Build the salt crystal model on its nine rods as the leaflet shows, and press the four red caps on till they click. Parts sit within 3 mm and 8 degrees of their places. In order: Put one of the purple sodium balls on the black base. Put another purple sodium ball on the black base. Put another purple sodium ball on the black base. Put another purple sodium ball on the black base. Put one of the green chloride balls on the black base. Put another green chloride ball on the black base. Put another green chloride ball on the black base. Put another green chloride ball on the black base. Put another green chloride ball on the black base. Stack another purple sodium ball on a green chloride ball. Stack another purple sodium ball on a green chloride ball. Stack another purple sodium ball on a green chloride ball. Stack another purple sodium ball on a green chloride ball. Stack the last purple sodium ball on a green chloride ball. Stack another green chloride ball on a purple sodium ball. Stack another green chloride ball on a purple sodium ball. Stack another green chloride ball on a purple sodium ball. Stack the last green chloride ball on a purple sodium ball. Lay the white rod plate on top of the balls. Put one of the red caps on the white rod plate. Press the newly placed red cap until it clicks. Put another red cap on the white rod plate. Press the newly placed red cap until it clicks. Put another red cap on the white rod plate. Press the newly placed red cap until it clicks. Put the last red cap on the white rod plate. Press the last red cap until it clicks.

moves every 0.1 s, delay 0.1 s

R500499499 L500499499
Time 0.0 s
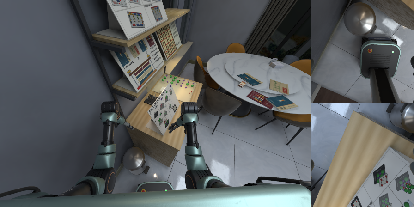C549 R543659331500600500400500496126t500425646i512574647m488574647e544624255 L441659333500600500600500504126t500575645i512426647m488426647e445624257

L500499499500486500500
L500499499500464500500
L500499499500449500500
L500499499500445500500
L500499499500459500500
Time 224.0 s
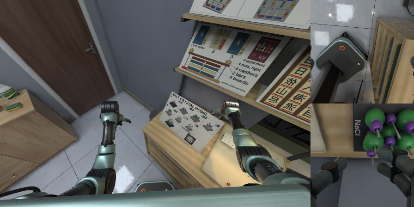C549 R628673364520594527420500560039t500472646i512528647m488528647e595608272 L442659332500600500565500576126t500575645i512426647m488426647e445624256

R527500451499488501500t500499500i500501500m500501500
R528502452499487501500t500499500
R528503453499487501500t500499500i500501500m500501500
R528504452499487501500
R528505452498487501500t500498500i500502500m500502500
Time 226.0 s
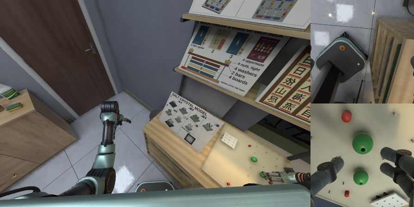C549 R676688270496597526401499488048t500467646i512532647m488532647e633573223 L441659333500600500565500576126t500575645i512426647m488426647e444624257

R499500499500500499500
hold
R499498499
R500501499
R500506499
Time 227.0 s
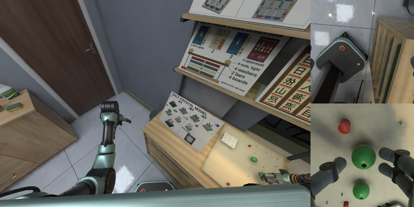C549 R676696269497597526401500487043t500470645i512530646m488530646e628585223 L441659333500600500565500576126t500575645i512426647m488426647e444624257

hold
R499500499i500501501
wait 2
Rt500505499i500496500m500497500
Rt500506500i500495500m500496501
Rt500506500i500495500m500496501
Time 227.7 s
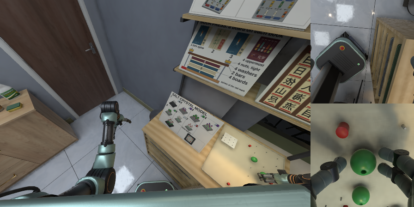C549 R676698269497597526401500487040t500471646i512528647m488528646e626588225 L441659333500600500565500576126t500575645i512426647m488426647e444624257

Rt500505500i500495500m500495500
Rt500506500i500495500m500494500
Rt500501500i500495500m500499500
Rt500503499i500498499m500498499
Rt500507497i500496498m500495498
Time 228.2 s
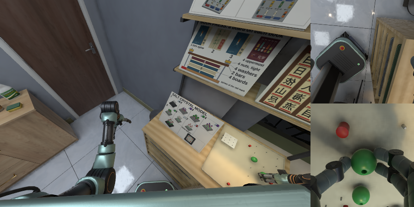C549 R676698269497597526401500487029t500477646i512523647m488524647e626588225 L441659333500600500565500576126t500575645i512426647m488426647e444624257

hold
Rm500495499
R499497500i500495499
R499494499
R499490499
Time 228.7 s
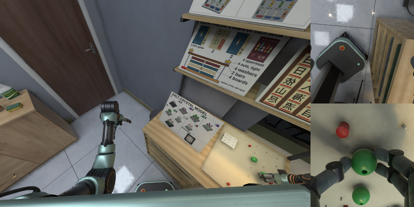C549 R676698269497597526401500487028t500478645i512523646m488524647e626588225 L441659333500600500565500576126t500575645i512426647m488426647e444624257

R499484499
R498479500
R494477506
R489478515
R481484527500501500500
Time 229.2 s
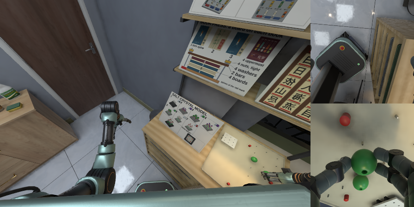C549 R675689271497597526401500488028t500478645i512523647m488524647e631576223 L441659333500600500565500576126t500575645i512426647m488426647e444624257

R474490537500503500500
R471493542501504501500
R472493543501505501500
R473493543500505500500
R474492543500505500500
